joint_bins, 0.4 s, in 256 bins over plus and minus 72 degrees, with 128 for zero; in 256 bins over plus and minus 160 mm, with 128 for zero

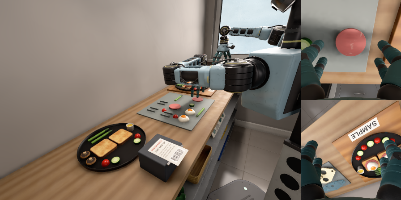R joints 117 31 -105 65 -69 99 123, 564 -217 218, 0 0 -100, 0 100 0, 112, tips 19 -66 131, 19 66 131, -19 66 131, -19 -66 131. L joints 85 29 -83 97 -94 95 10, 465 72 61, 0 0 -100, 53 -85 -1, 93, tips 19 54 131, 19 -55 132, -19 -55 132, -19 55 131. Torso joints 649. Base. Camera -271 673 418, 87 -30 -39, -35 -93 -8

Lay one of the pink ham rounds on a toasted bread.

128 128 128 128 128 128 128 255 128 128 128 128 128 128 128 128 128 128 128 128 126 128 126 128 126 126 127 193 128 125 127 128 131 127 128 133 128 128 123 127 128 128 128 128
